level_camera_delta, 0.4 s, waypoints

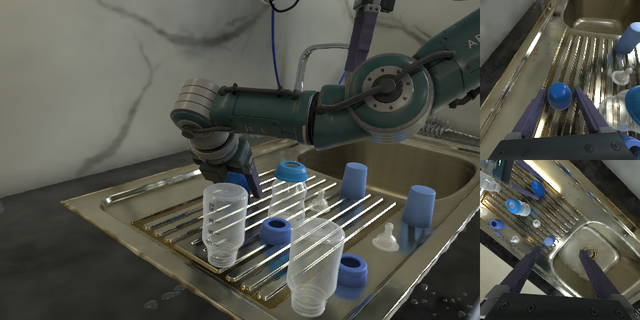R 212 72 755, -10 99 -8, 10 9 99, 80. L 14 278 651, 26 73 64, 93 1 -38, 59. Camera 297, 2 33 94, 100 -6 0

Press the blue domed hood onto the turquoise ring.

R500500500 L500500500500500500495
